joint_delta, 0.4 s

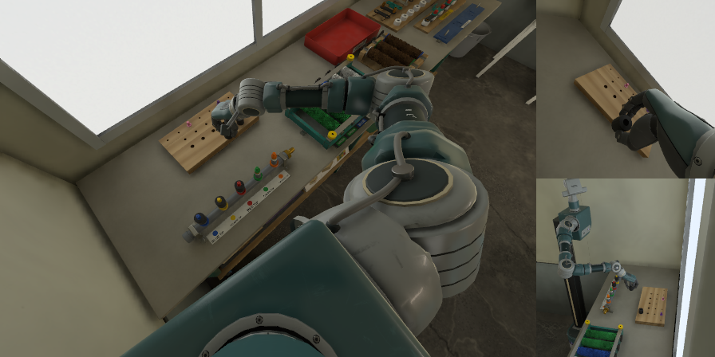R joints 49 57 -72 104 46 -44 30, 541 -173 160, 2 0 -100, 90 43 2, 25, tips 15 26 124, 24 66 125, 6 66 125, -10 42 57, -22 42 51. Torso joints 905. Base. Head -34 66. Camera 102 -39 753, 33 -23 -91, -57 -82 0

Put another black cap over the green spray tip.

R482617465615608576320485t501514496i499494498m500494498r500501499l501499501 B500500500
